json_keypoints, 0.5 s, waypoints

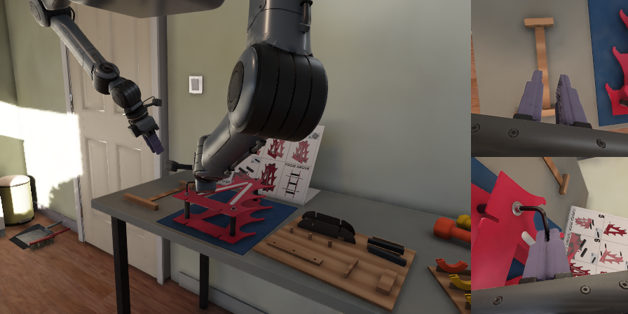R 236 52 121, 61 62 -50, 34 37 87, 4. L 285 288 175, 46 -12 -88, -26 -97 0, 20. Base. Camera -415 -477 400, 82 52 -24, 54 -84 4
{"right": {"points": [162.6, -22.1, 180.8, 231.5, 47.4, 110.3, 239.7, 56.2, 131.1]}, "left": {"points": [230.3, 302.2, 280.7, 280.0, 268.1, 175.0, 290.4, 307.1, 175.0]}, "base": [0.0, 0.0, 0.000]}

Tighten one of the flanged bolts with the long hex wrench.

{"right": {"points": [170.5, -26.5, 196.6, 234.8, 48.6, 127.8, 241.2, 56.4, 145.2]}, "left": {"points": [229.8, 301.9, 280.5, 279.5, 267.8, 174.8, 289.9, 306.8, 174.8]}}
